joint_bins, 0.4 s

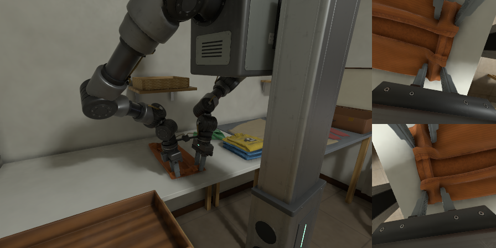R joints 54 6 -119 93 -46 -38 89, 291 -11 777, 3 18 -98, 98 -17 0, 32. L joints 45 24 -98 96 -54 -37 48, 314 106 777, -3 -17 -98, -98 18 0, 33. Torso joints 905. Base. Camera -316 533 1234, 76 -58 -29, -61 -79 0

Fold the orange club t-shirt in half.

129 128 129 125 126 132 127 51 129 128 129 126 130 130 125 51 128 128 128 128
